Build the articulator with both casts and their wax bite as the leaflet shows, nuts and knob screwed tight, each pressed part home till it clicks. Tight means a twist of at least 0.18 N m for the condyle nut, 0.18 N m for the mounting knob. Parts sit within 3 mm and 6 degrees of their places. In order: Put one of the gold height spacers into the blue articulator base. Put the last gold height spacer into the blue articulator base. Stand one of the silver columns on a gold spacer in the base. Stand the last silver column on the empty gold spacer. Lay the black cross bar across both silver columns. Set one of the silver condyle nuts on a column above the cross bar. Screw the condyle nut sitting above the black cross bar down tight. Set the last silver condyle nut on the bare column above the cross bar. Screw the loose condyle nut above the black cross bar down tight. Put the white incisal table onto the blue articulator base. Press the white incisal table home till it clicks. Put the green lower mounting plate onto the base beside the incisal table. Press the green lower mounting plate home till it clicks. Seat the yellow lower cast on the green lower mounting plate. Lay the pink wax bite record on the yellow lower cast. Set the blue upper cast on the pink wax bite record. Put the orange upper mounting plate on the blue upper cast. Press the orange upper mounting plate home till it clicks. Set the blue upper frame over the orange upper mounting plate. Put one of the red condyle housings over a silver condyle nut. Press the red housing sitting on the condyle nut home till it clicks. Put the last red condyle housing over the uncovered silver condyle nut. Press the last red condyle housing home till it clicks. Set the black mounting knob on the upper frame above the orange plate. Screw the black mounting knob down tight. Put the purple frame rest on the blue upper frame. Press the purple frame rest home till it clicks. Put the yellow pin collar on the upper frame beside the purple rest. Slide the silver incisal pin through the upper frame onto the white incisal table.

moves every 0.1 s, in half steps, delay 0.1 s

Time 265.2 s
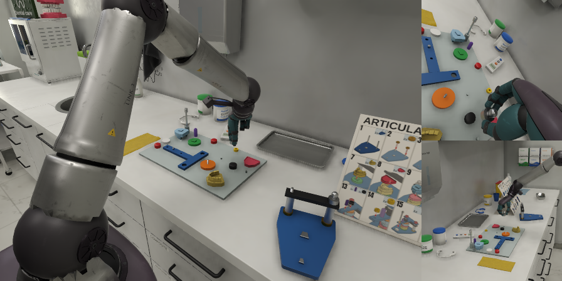C528 R522599441500600501489499599019t515530624i524565625m506564625r490542556l478542551e472500365

R599480349501424501500e593516460
R597486347499424501500
R597492344499426501500
R597498344499426501500
R596502346499426501500
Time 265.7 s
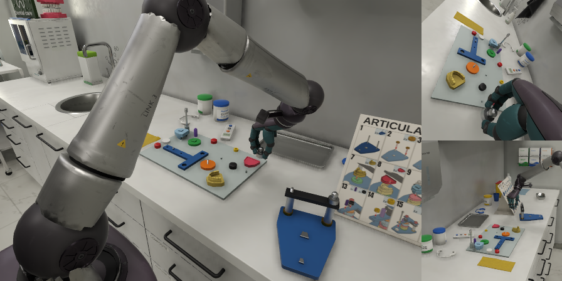C528 R540596413500600501443499582019t515530624i524565625m506564625r490542556l478542551e490503357

R590508357499430501500
R577514376497440503500e579558484
R554512413497458503500e556546493
R529508448
R510504478499490501500
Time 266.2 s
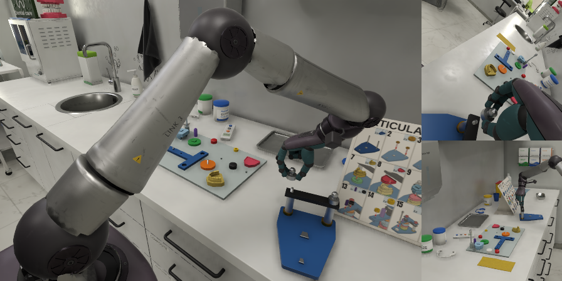C528 R554598392499600501418498557019t515530624i524565625m506564625r490542556l478542551e503512354

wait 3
R499498499
hold
R497498500
hold
R496498501
hold
hold
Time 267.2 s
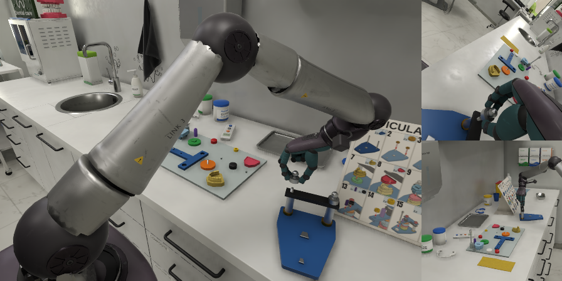C528 R554599391498600500417498555019t515530624i524565625m506564625r490542556l478542551e504513354

hold
hold
R499518499503500497500
R500536497
R500544497503500497500
R500540497
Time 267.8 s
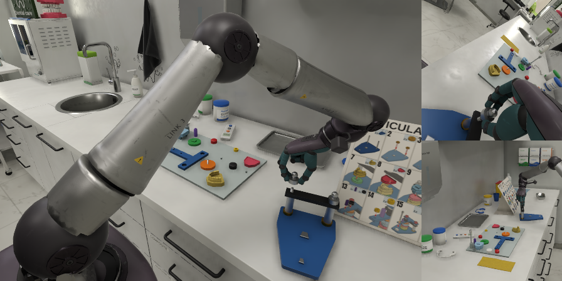C528 R554602391499600502417499555019t515530624i524565625m506564625r490542556l478542551e504513354

R500528500501500499500t500508498r499501499
R499520499
R499512499
hold
hold
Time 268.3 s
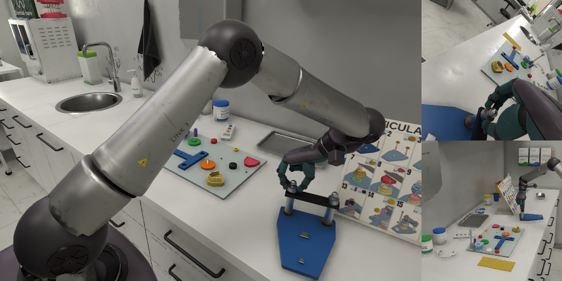C528 R554607391500600502417499555019t514530624i524565625m506564625r490543556l478542551e506515354

hold
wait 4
R500500497500514500500t501511497i499494498m500496498
R499500496500530500500t501512497i499493498m500495498
R499500496500542500500
R499500496500548500500
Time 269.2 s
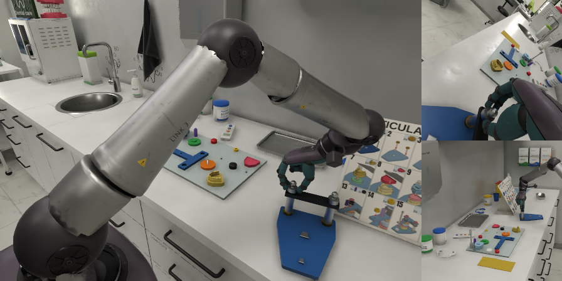C528 R554607391500600502422499562019t513531624i524564625m506564624r490543556l478542551e504513353

R499500496500550500500e478474493
R499500496500550500500
R499500496501550499500
R499500496501550499500
R499500496500550500500t504511497m500494498
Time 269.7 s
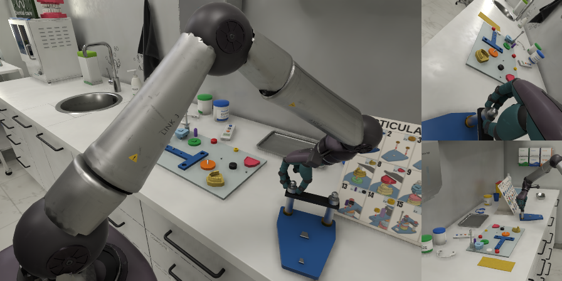C528 R554607391501600502446498584018t513531624i524565625m506565625r490543556l478542551e500508351

R500500497500550500500
R500500497500550500500
R499500496499550499500
R499500496499550499500
R499500496499550499500e466478501
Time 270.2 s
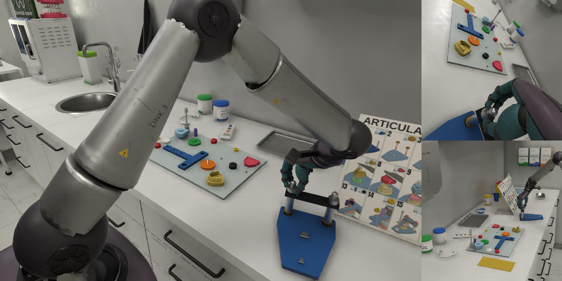C528 R554607391501600502476499597019t515531624i524565625m506565625r490543556l478542551e494502350

R499500496500550500500
R499500496500550500500
R499500496500550500500
R499500496500552500500
R499500496499550499500
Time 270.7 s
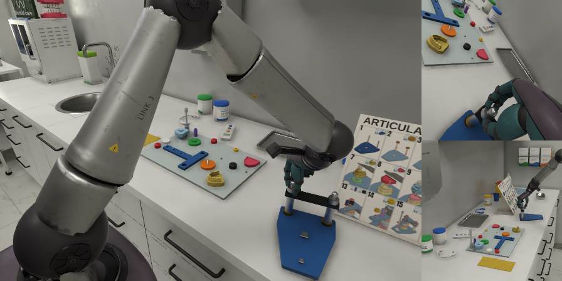C528 R554607391502600501506499600018t515531624i524565625m506565625r490543556l478542551e489499350

R499500496499550499500
R500500497499550499500
R500500497500550500500
R500500497500550500500e467488511
R500500497500550500500
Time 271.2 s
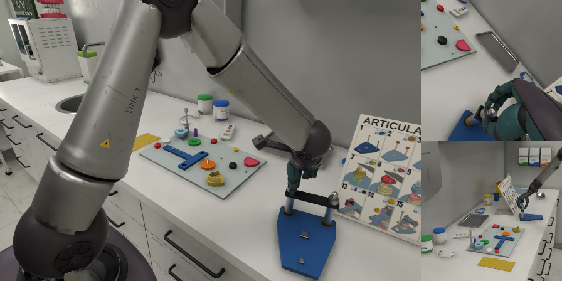C528 R554607391502600500539499592018t515531624i524565625m506564625r490543556l478542551e483496349

R500498497499546499500
R501498499499542499500
R501498499499540499500t500510497i498491498
R501498499501538499500
R501498499501538499500
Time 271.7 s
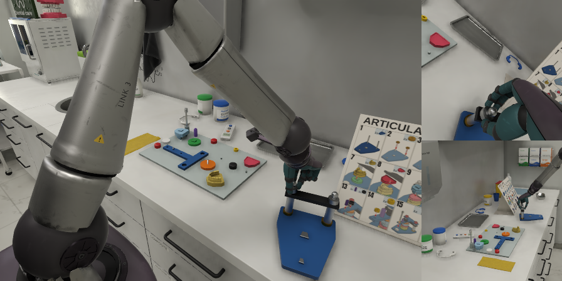C528 R554607391502600499567499575018t516531624i524565625m506563624r490543556l478542551e476494352

R501498499501538499500
R501498499500536500500
R501498499500534500500
R500498497500534500500
R500498497499534499500t500512497i499493498m500497499
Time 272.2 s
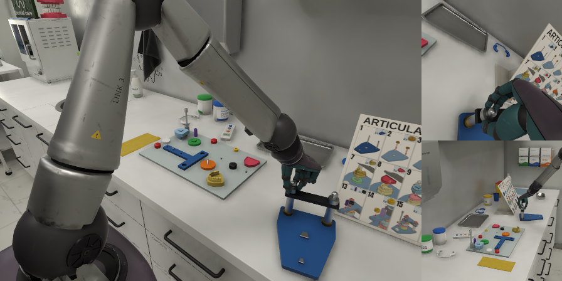C528 R554607391502600499583499556018t515530624i523564625m506563624r490543556l478542551e471494356

R500498497499532499500
R500498497499532499500
R500498497500532500500
R500498497500532500500t501511497m500498499
R500498497500532500500t501510497i499494498
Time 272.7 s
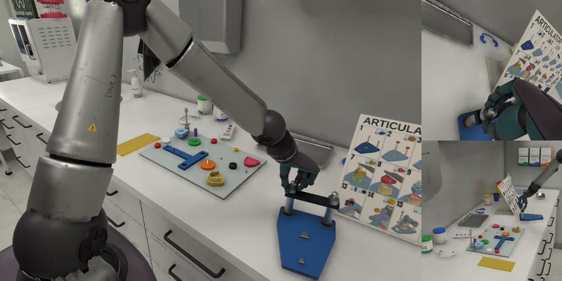C528 R554607391502600499593499537018t515530624i524564625m506563624r490543556l478542551e462499368

R500498497500530500500t501509498
R500498497500530500500
R500498497500530500500t501511497i499493498
R500498497500532500500t501512497m500497499
R500498497500534500500t501513497
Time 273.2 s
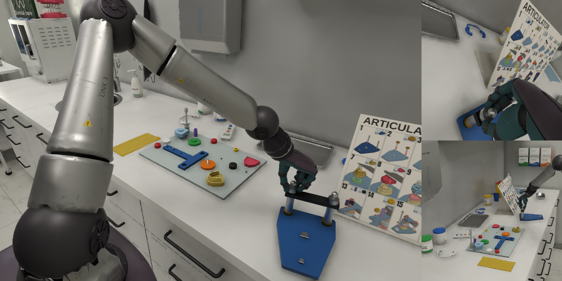C528 R554607391501600498598499518019t514530624i524564625m506563624r490543556l478542551e452508381

R500498497500536500500e449584569
R500498497499536499500
R500498497499538499500t502509498i499495499m500498500
R500500497499538499500t502507498i499496499m500499500
R500500497500538500500t502505499r500500501l501499501
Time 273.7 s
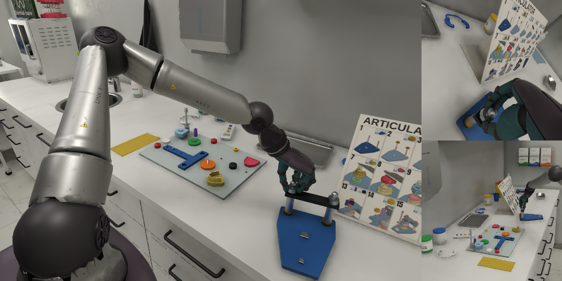C528 R554607391501600498600499494019t514530624i524564625m506563625r490543556l478542551e443524393

R500500497500538500500t502504499i499497499m501500500r500499502l501499502
R500500497500538500500t501504499r500499503l501499503
R499502496500540500500t501503499i499498499m500501500r500499503
R500502497500542500500r500499503l500499502
R500500497500546500500t502507498i499496499m500499499
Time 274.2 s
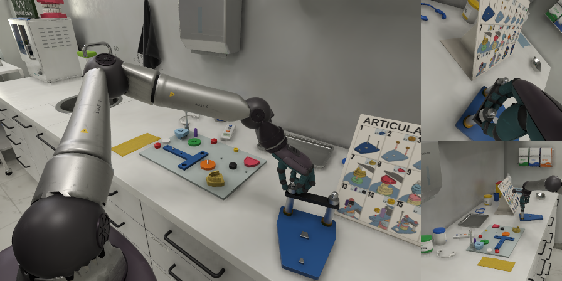C528 R554607391501600498595499469020t514529624i524565625m507564625r490542559l479541554e440538399

R500500497500548500500t503511498i499494499m500496499r500500499
R502500496500550500500t503513497i499493499m500495499r500501498l501501498e513566521
R502500496500550500500t503513497i499493498r500501497
R502502496500548500500
R500502497500536500500t503510498i499495499m500499499r500501498l500501498
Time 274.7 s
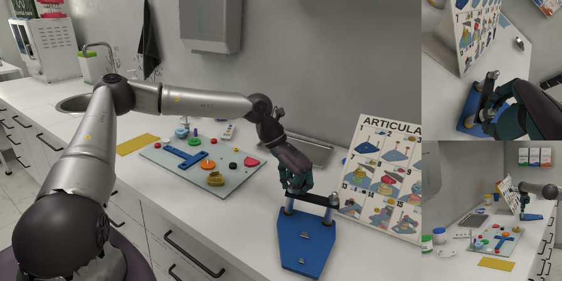C528 R554607391500600497582498443019t514529624i523564625m506562625r490542558l479541553e441547402

Rt503507498i500497499m500500499
Rt503506499m500501500l500499500
Rt503505499i500498499r500499502l500499502
R503500497t503507498i499496499m500499500
Rt503512497i499494499m500497499
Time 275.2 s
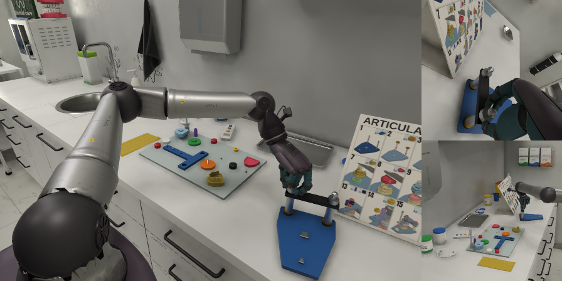C528 R554607391500600497572498431020t514529624i524564625m507563625r490542558l478541553e443551403

Rt502510498i499495499r500500499l501500500
R501500499503500500500t501503500i500499500m500499500r500500499l500500499
R501498501506492500500t500499500i500502500m500502500
R501498501506456500500t500497500i500504500m500505500
R501496501504416502500t501495500i500506500m500506500e475406472
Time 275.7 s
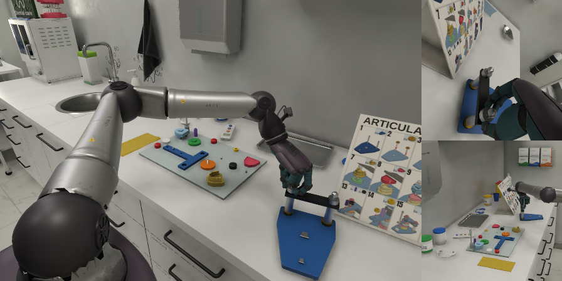C528 R554607391500600499573499432022t514527625i524565625m507564624r490542558l478541552e443549403

R500494497503390500500t501493500i500506500m500507501r500499504l500500502
R500494494501382499500t501496500l500500503
R499494493500384497500l501500503
R500494494500388497500r500500502l500500503e595294357
R499494496500394497500r500500502
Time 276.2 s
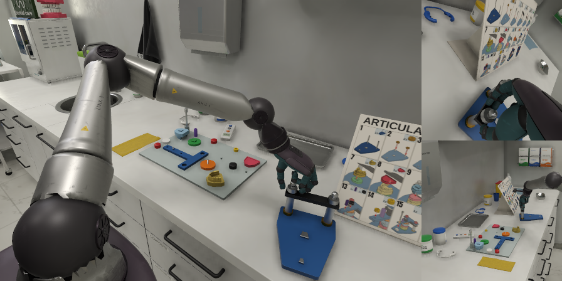C528 R554607391498600500600502495035t515521625i524571625m507571625r490541562l478541555e448516387

R499490496500396497500r500500502l500500502
R499486499500396497500r500500502
R501484499502388496500r500500503l501498502e616434357
R501488501502382496500r500500502
R501494501503370497500
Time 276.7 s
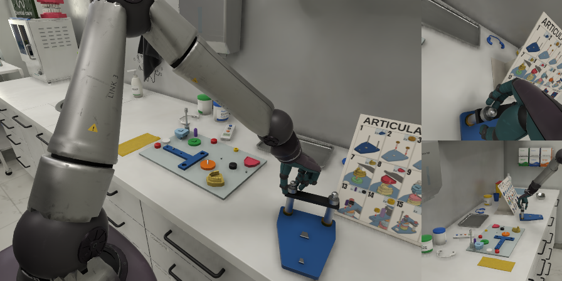C528 R554607391498600499584502555035t515521625i524571625m507571625r490541565l478540558e468496362

R501500501504362499500
R501504499503356500500
R499506496503354500500t500504500i500497500m500496500e603558499
R498506494501354501500t500506500i500496500m500495500
R496508493500354503500i500496500m500495500
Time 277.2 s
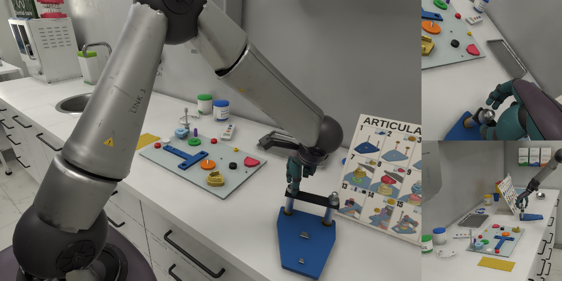C528 R555606392501600499510501600033t515522625i524571625m507571625r490541566l478539559e487499353

R496508493500352503500t500505500i500495500m500496500
R498508491498356504500t500502500i500499500m500499500e578586527
R498504491498388504500t500506498i500499499m500498499r500500499l500500499e555570526
R498504494498434504500t501510497i499497499m499497498r500500497l501500497
R498502494499502501500t501511497i499496499m499496498
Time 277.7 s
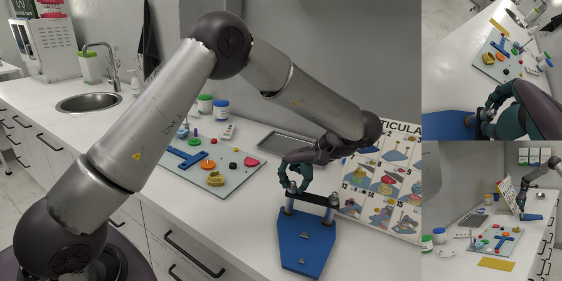C528 R555607391501600501422500562021t515529624i524566625m507565625r490541565l478539559e504515357

R496500496499566501500t501510497i499494499m500495498r500500497l501501497
R496500496500610500500r500500497l501501497e452442481
R496500496500634500500m500495499
R497500497500642500500r500500497l500500498
R499500496500646500500t502510498l500500498e411432490
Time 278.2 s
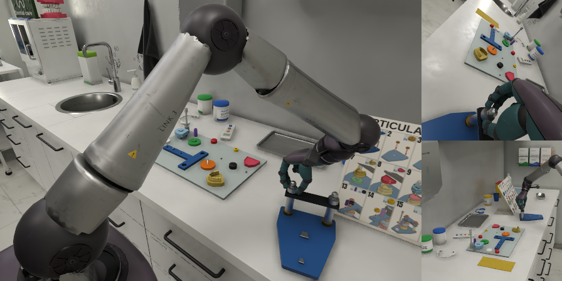C528 R554607391501600500451500587019t514530623i523565625m506564624r490540561l479540554e498508355

R497500497500648500500r500501497
R497498497500648500500
R499498499500642500500t501511497l500501499
R499498499500634500500m500497499r499501498e408474528
R499498499500618500500
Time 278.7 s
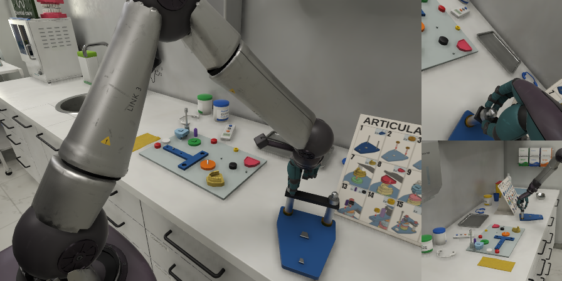C528 R554607391500600499551501586019t515529624i523564625m506563625r490541557l479540552e478496355

R499498499501600499500
R499498499500584497500r500501499l500501499
R500498500500574497500
R500498500500570497500
R500498500500568497500
